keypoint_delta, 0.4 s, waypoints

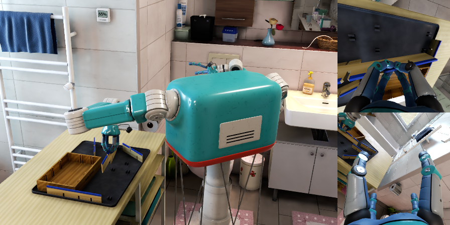R 140 554 1820, -93 30 20, 21 -1 98, 126, tips 0 -73 123, 72 0 123, 0 72 123, -72 0 123. L -263 828 1522, -4 95 -30, 60 -22 -77, 3, tips 0 7 122, 8 0 122, 0 -10 122, -10 0 122. Base. Camera 1754, 1 38 92, 100 -1 0

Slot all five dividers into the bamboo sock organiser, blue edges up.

R500500500 L484496499522502507520499492t500477482i470500474m500532473r532500473
